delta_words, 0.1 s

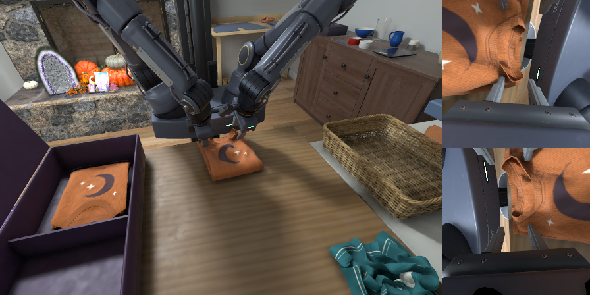R -77 440 631, -3 89 45, 28 44 -85, 47. L 47 441 671, -17 89 42, -28 -45 85, 47. Base. Camera 485, -2 61 79, 100 3 0

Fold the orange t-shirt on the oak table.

R left 2 down 1 away 7 tipaway 2 tipleft 1 close 4 L left 2 away 6 tipaway 2 close 3 B500500500
